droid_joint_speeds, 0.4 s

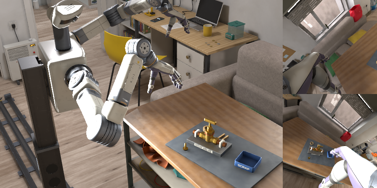R joints -52 82 103 123 98 -102 26, 341 -431 408, 0 0 -100, 100 0 0, 96, tips 15 -12 123, 21 106 124, 4 106 125, -13 107 122, -28 104 102. L joints 108 8 -72 70 67 -97 57, 625 -17 446, 0 0 -100, -100 0 0, 96, tips 15 12 123, 21 -106 124, 4 -106 125, -13 -107 122, -28 -104 102. Torso joints 787. Base. Camera -240 -1648 1148, 32 81 -49, 92 -39 -4

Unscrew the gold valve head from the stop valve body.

[0.00, 0.00, 0.00, 0.00, 0.00, 0.00, 0.00, 0.00, 0.000, 0.000, 0.000, 0.000, 0.000, 0.000, 0.000, 0.000, 0.000, 0.000, 0.000, 0.000, 0.000, 0.000, 0.000, 0.00, 0.00, 0.00, 0.01, 0.00, 0.00, 0.00, 0.00, 0.000, 0.000, 0.000, 0.000, 0.000, 0.000, 0.000, 0.000, 0.000, 0.000, 0.000, 0.000, 0.000, 0.000, 0.000, 0.000, 0.014, -0.100, -0.560]
